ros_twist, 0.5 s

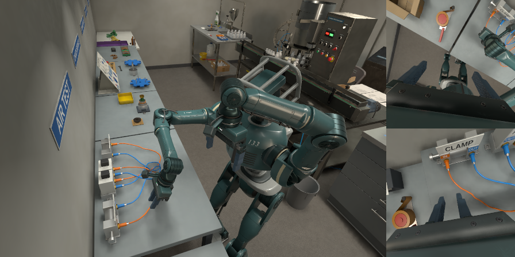R 544 -66 153, 42 -13 -90, -29 -96 0, 28. L 392 139 501, 0 0 -100, 0 -100 0, 110. Base. Camera 777 482 952, -50 -64 -58, -81 59 5

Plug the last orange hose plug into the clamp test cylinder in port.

finished: true
